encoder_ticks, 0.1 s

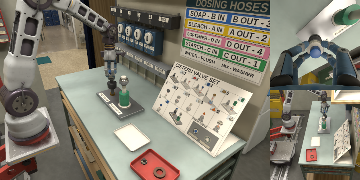R joints -11 17 107 0 56 137, 775 95 170, -1 0 -100, -59 -81 1, 30, tips 19 -23 146, 18 24 146, -18 25 147, -18 -22 146. Torso joints 386. Camera 350 -830 621, 47 73 -49, 84 -54 0
1920,2241,3268,2046,2687,3611,30,19,-23,146,18,24,146,-18,25,147,-18,-22,146,386

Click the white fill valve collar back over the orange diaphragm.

1919,2239,3271,2042,2683,3868,30,19,-23,146,18,23,146,-18,25,147,-18,-23,146,386
